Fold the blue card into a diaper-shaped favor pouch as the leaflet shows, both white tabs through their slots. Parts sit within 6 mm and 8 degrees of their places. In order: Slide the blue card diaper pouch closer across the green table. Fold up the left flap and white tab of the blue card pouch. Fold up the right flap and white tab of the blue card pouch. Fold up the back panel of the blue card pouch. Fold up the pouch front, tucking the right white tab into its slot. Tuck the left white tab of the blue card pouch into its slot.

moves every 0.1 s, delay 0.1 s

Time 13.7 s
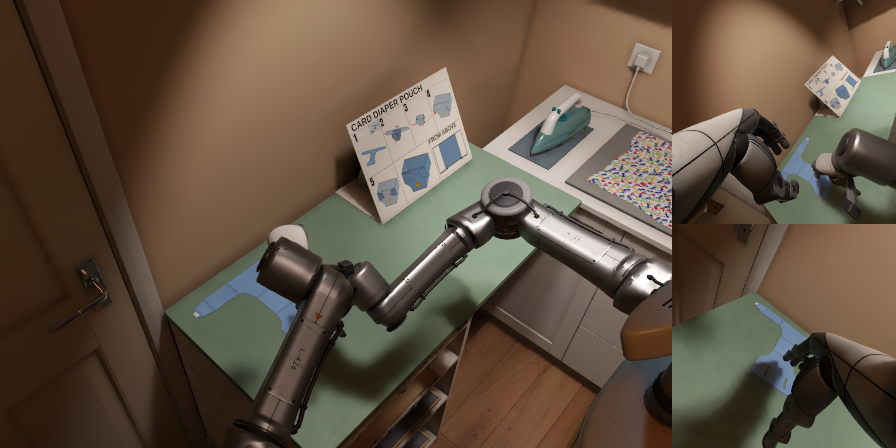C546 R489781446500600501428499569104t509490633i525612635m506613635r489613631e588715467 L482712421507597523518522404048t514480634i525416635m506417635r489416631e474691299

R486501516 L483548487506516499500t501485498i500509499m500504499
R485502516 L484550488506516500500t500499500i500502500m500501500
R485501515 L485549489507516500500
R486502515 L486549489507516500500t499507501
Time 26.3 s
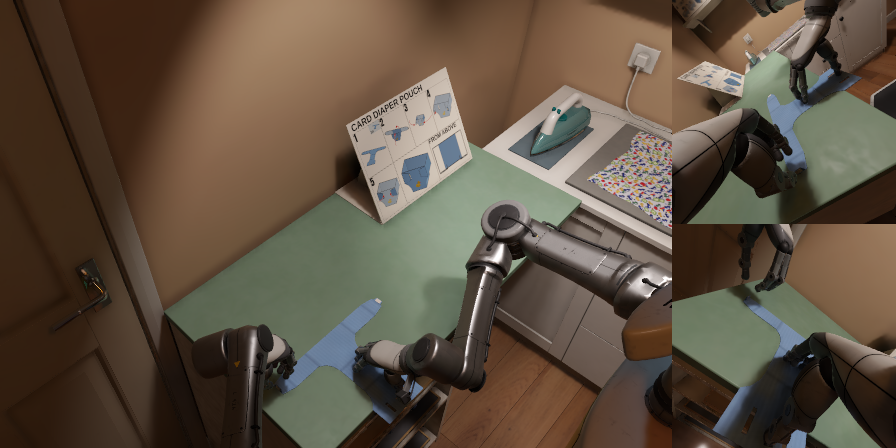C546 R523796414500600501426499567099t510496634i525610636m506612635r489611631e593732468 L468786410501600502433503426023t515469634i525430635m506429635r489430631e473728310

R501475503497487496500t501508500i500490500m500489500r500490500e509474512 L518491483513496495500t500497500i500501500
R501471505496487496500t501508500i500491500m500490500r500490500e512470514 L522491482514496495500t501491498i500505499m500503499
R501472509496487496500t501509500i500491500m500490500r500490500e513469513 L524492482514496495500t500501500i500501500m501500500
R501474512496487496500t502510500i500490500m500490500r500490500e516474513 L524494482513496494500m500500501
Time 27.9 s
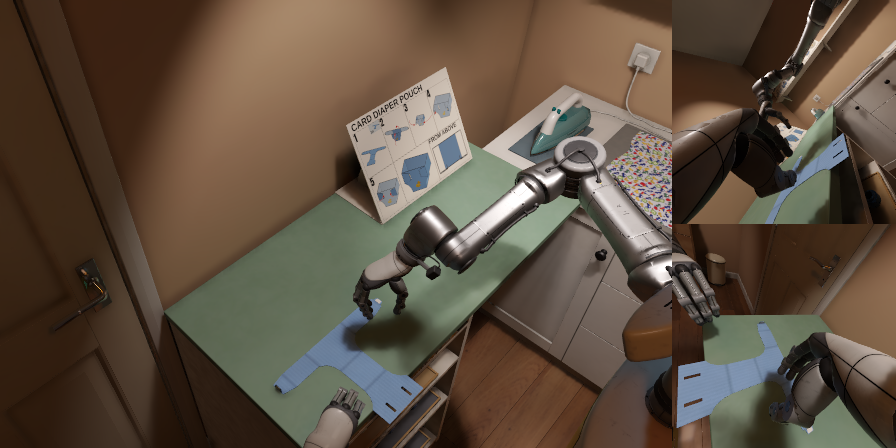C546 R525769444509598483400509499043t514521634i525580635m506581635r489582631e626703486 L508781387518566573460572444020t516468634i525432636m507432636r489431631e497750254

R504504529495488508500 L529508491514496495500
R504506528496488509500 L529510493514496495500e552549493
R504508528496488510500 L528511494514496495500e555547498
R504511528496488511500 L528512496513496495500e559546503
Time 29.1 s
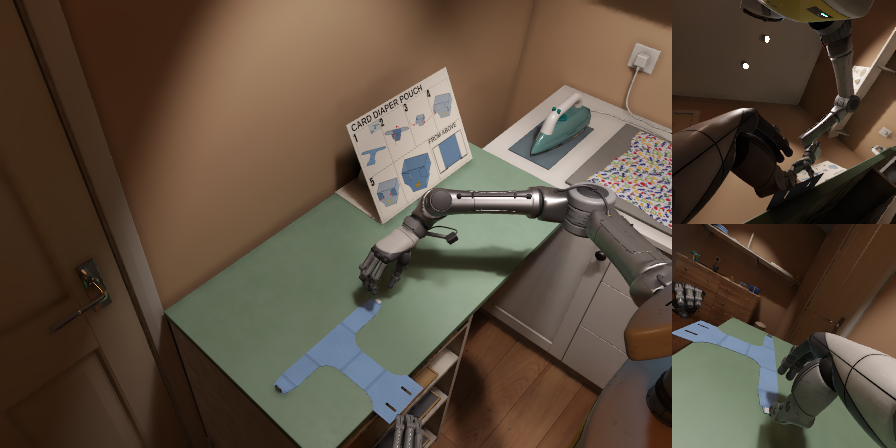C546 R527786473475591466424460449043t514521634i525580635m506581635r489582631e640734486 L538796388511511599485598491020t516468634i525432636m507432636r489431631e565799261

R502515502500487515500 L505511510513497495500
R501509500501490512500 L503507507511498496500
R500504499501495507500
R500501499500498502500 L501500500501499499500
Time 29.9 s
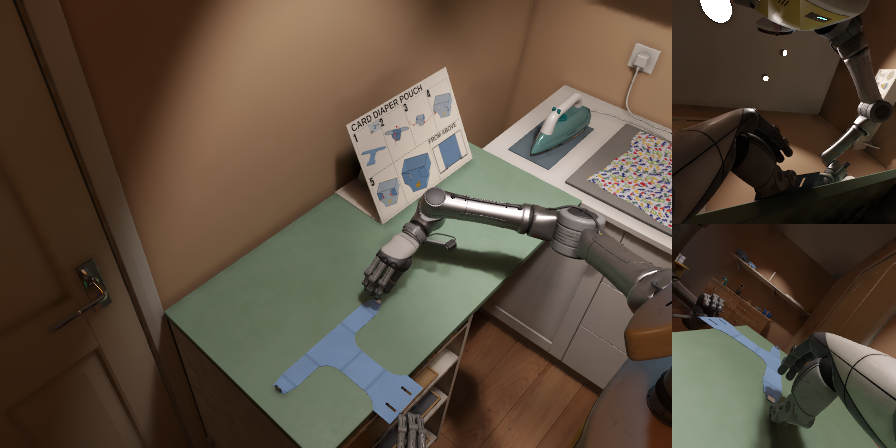C546 R527792474463584461443446438043t514521634i525580635m506581635r489582631e637747481 L540800392506493600492599507020t516468634i525432636m507432636r489431631e578805276

R500499499
hold
R499499498 L499500498
hold
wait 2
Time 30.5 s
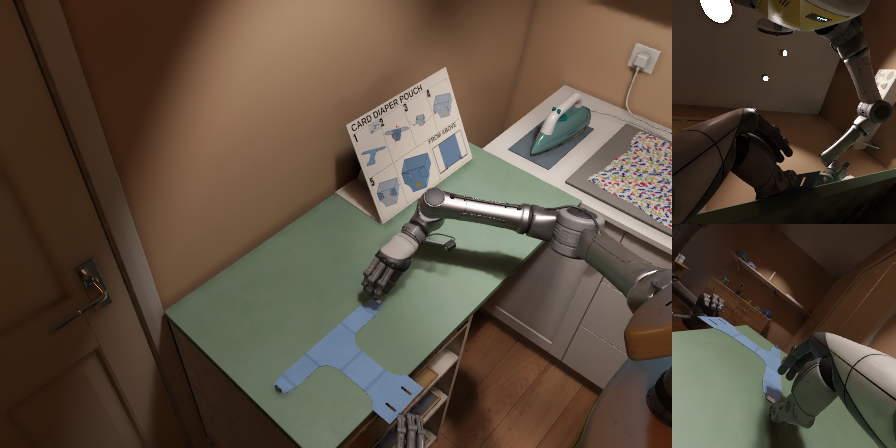C546 R527792474463584461443446438043t514521634i525580635m506581635r489582631e636747481 L539800392506493600492599507020t516468634i525432636m507432636r489431631e578805276

L494499509
L487499519t500499501i500501500m500501500r500502500
L486499522t500498500i500502499e481506519
L489500518t501493499i500506499m500503499r500507500
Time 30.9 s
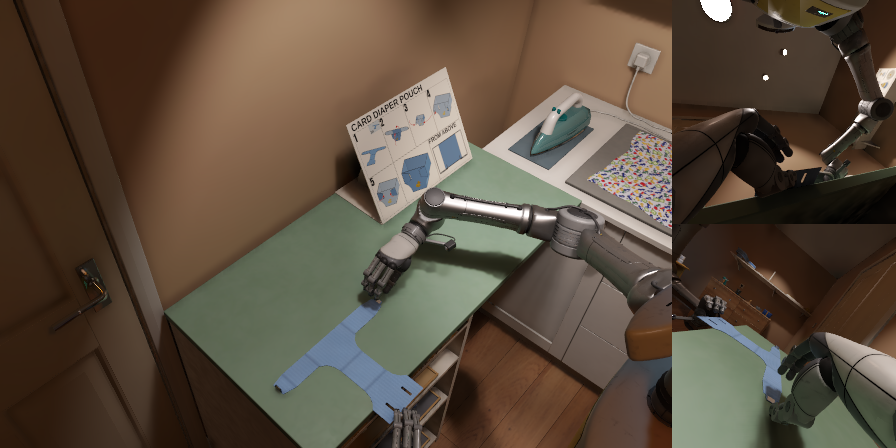C546 R527792474463584461443446438043t514521634i525580635m506581635r489582631e636747481 L537800396506493600492599507020t516468634i525432636m507432636r489431631e575806280

R500498498 L494500510t500497500i500503500m500503500r500502500
R500498498501500500500 L497499503t500497501i500504501m500505500r500504500
L499499500t500498500i500504500m500505500r500505500
Lt501495500i500506500m500505500
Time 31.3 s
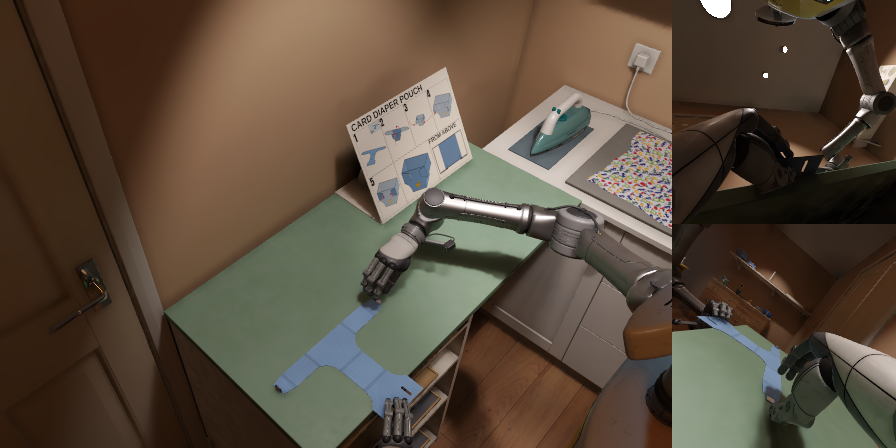C546 R527792474463585461443447438043t514521634i525580635m506581635r489582631e636747481 L534800401506493600492599507011t516463634i525436636m506436635r489436631e571808284

R500499499 L500499500t501495500i500506500m500505500r500505500
L500500500i500505500m500505500r500505500
L500501500503500503500t501496500m500505500
L500502500506500506500t500495498i499504498m500501499r500504500
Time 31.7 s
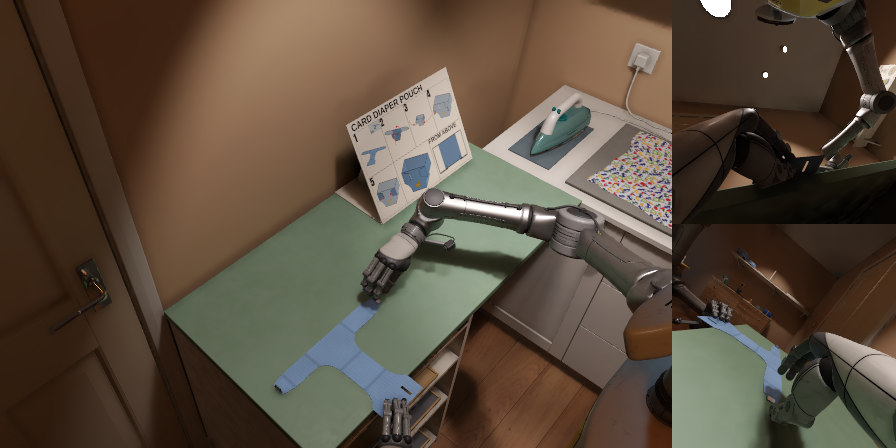C546 R527792474463585461443447438043t514521634i525580635m506581635r489582631e636747481 L533800402506493600492599507000t517459635i525443636m507442636r489443632e571808285

R500499499500500499500 L500503500508500508500t501487495i498508497m500502498r500505500
R499499498 L500505499508500509500t502480492i498512495m500504497
R495500493 L500504500507501508500t502479492i498512495r500505498
R490501487e491501498 L500502500505501505500t502479492i497513495m499505498r500506497
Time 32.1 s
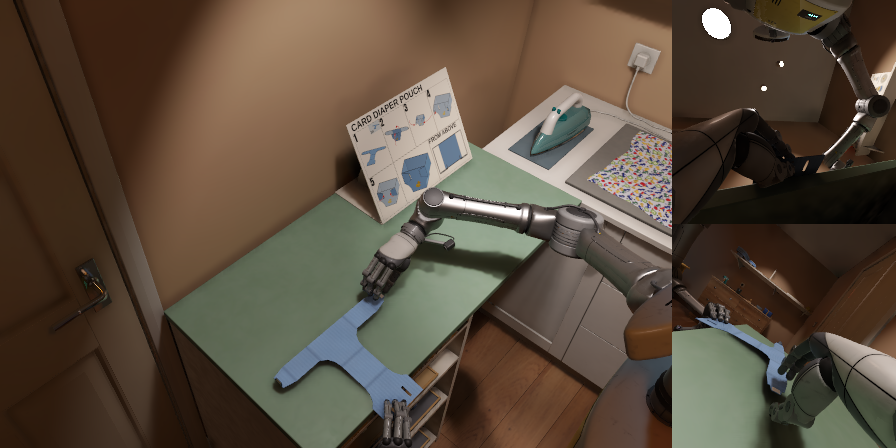C546 R526792474464585461442447438043t514521634i525580635m506581635r489582631e636747481 L533802402507484598481597517000t517457634i525444636m507444635r489446633e569809290

R486501483e488499498 L499501500503500503500t502480492
R486500483 L500500499500500500500t502480492
R491499489 L500497499496500496500t502480492
Rt500502500i500498500m500498500r500498500 L501495498492500492500t502480492m500504498
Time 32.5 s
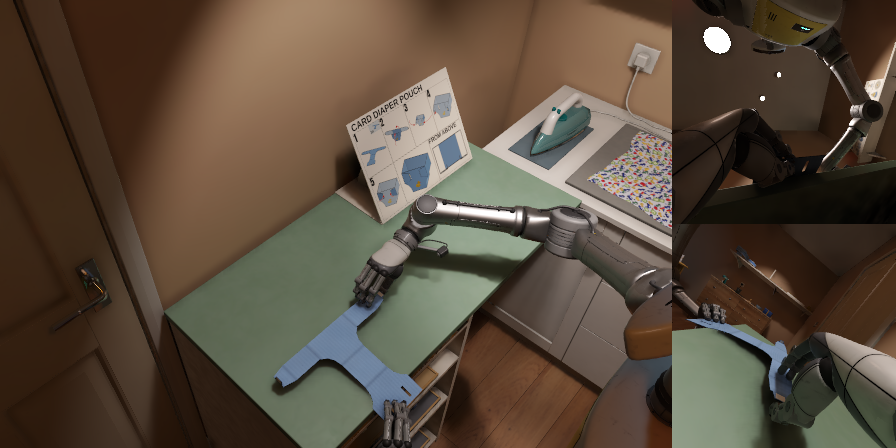C546 R521793468464585461442447438043t514521634i525580635m506581635r489582631e632747481 L533802402508479598477595522000t517457634i525444636m506444635r489446632e568809293

R501500500t501505500i500495500m500495500r500495500 L501495498491500491500t502480492e505497482
R503501502t501508500i500492500m500492500r500492500 L501496498492500491500t502480492e503497483
R504502503t501504500i500495500m500495500r500495500 L501497499492500491500t502480491
R504502503t501503500i500495500m500495500r500495500 L500497499493500492500t501480492
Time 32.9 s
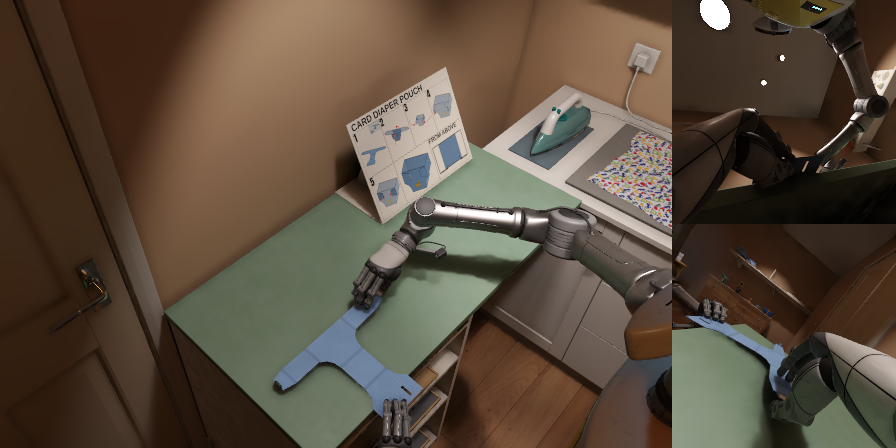C546 R521793468464585461442447438034t514525634i525575636m506576635r489576631e632747480 L533801402507490599488599511000t517457634i525444636m506444635r489446632e570808287

Rt500503500i500496500m500496500r500496500 L501498498496500495500t501480492
R501500500i500497500 Lt501480492
Rt499500500m500499500 L500500499t501480492
Rt500508498i500495499m500497499 Lt501480492
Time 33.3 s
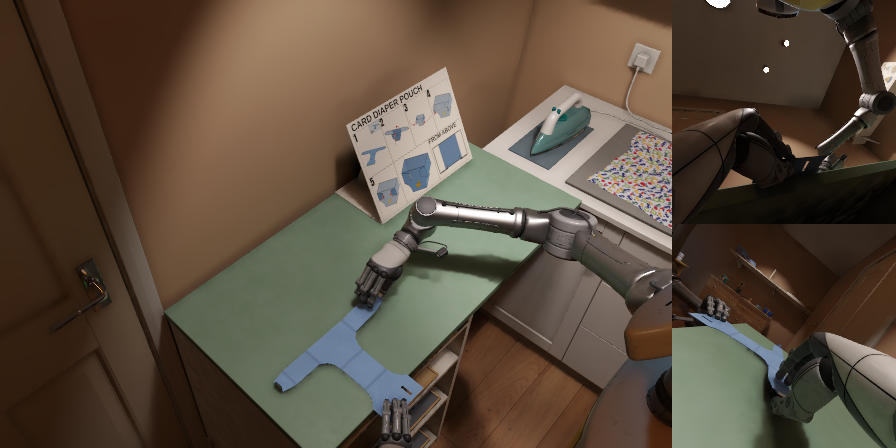C546 R522794469464585461442447438025t515529634i525570636m506570635r489571631e633747480 L533800402506496600495600504000t517457634i525445636m506444635r488446632e571807283

R501499499t501515496i499491497m500495498 Lt501480492r500507497
R505499502t501516496i499492497 Lt501480492
R508499505501501500500t499495502i500505501m500503501 Lt501480492
R506499505504501497500t498488504i501508503 Lt501480492
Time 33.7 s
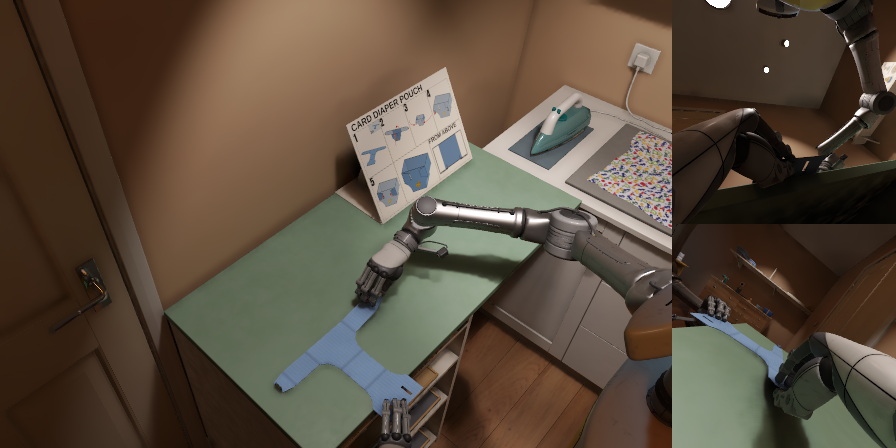C546 R522794469464585461442447438006t517542631i524562633m506565634r489570631e633747481 L533800402506496600495600504000t517457634i525445636m506444635r488446632e571807283

R502499501508500492500t498487503i501508502 Lt501480492
R499499497512500489500t499496500i500502500 Lt501480492m500503499
R497500496514500487500 Lt501480492
R497501496515500486500t500501500i500499500 Lt501480492r501508496
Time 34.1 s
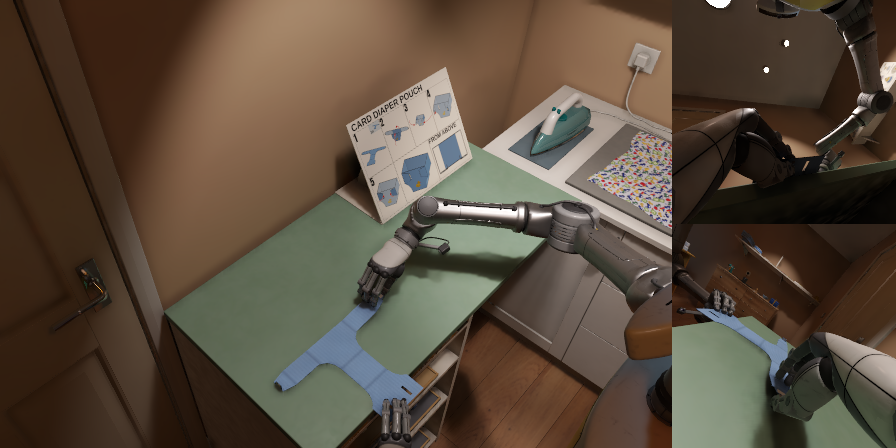C546 R524794471472591471437460433023t515531634i525571636m506570635r489570631e633742483 L533800402506496600495600504000t517457634i525445636m506444635r488446632e571807283

R497501496515500486500i500499500e482471504 Lt501480492m500503498
R498501496515500487500e481470503 Lt500480492
R498502496515500487500e479475500 Lt500480492
R498502496512500490500m500499500 Lt500480492
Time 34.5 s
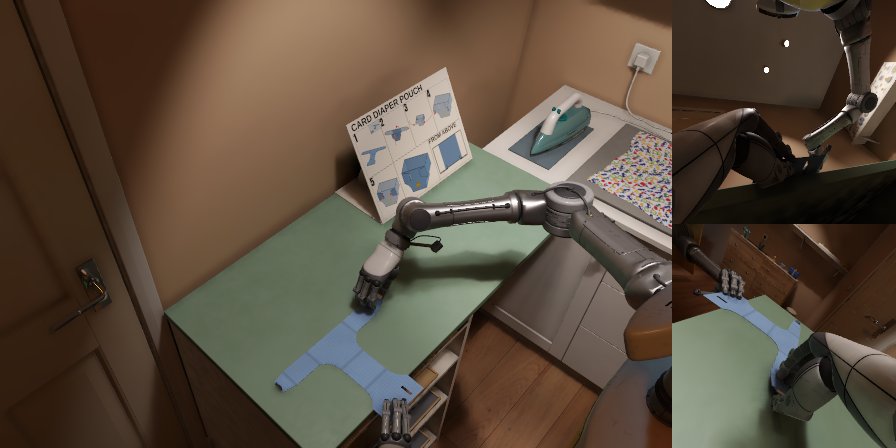C546 R524796471489599488432484428022t515531634i525570635m506570635r489570631e627730485 L533800402506496600495600504000t517457634i525445636m507444635r488446632e571807283

R498502497509500493500 Lt500480492
R499502498505500496500 Lt500480492
Ri500499501m500499501r500498500 Lt500480492
R500503498t500504499i500500501m500501500r500496500 Lt500480492
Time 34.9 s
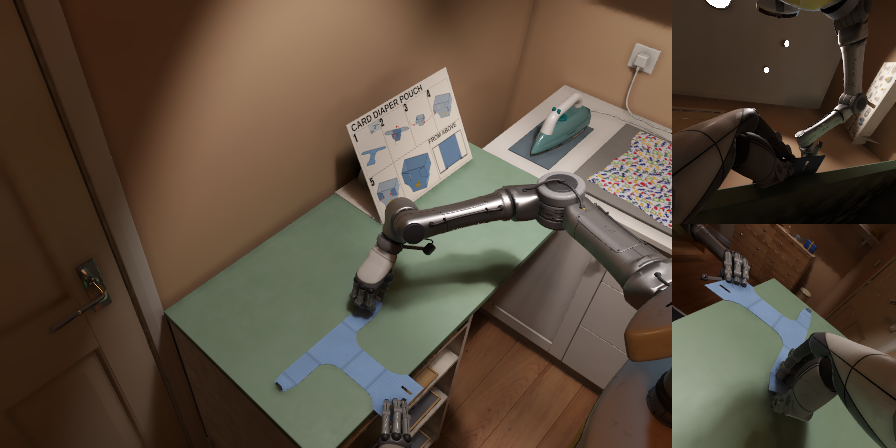C546 R523796470503600504431505427022t515531634i525569635m506569635r489570631e621725484 L533800402506496600495600504000t517457634i525445636m507444635r488446632e571807283

R499503498t501509498i500498499m500499500r500495500 Lt500480492
R499503497t501513496i499496498m500498499 Lt500480492
R498503497t501514496i499496498 Lt500480492
R498503496t501514496 Lt500480492
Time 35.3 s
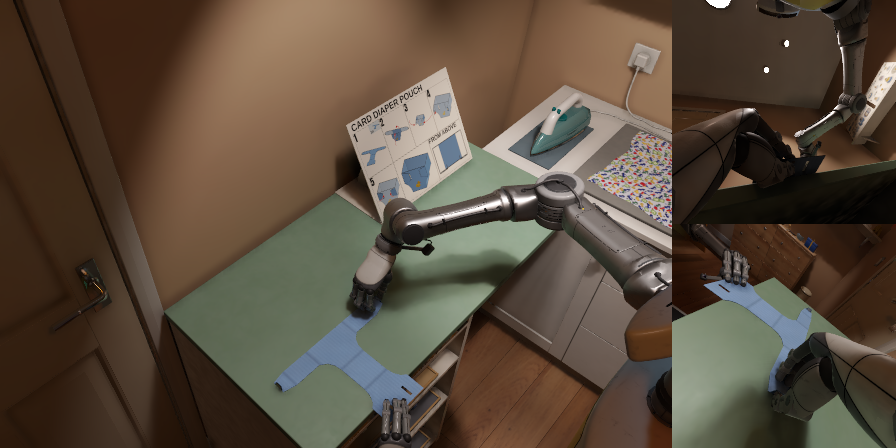C546 R523796470503600504431505427020t515532634i525567635m506568635r489566631e621725484 L533800402506496600495600504000t517457634i525445636m507444635r488446632e571807283

R498503496t501513497 Lt500480492
R499502496t501513497 Lt500480492m500502499
R499502496499500500500t501508498i500500501m500500501 Lt500480492
R500503497496500502500 Lt500480492
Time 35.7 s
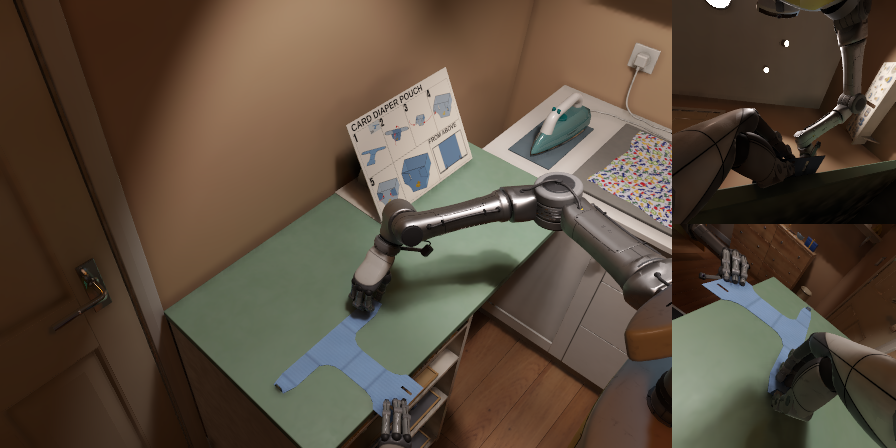C546 R522796469503600505431505428018t515532634i524566634m506567634r489565631e620725484 L533800401506496600495600504000t517457634i525445636m507444635r488446632e571807283

R501503498494500505500 Lt500480492
R502503499492500507500 Lt499480492
R502502499492500508500 Lt499480492
R502502499494500505500t501509498r500499500 Lt499480492r501508496
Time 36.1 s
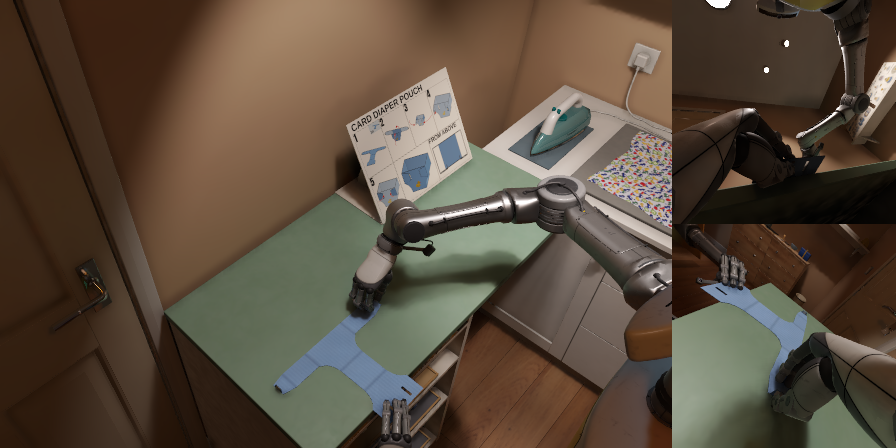C546 R522796469499600499431498428018t515531634i524565634m506567635r489565631e623728484 L533800401506496600495600504000t517457634i525445636m507444635r488446632e571807283

Rt500506499 Lt499480492
Rt500504500m500499500 Lt499480492
Ri500499500r500499500 Lt499480492r500507496
R499502496499500501500t500505499 Lt499480492
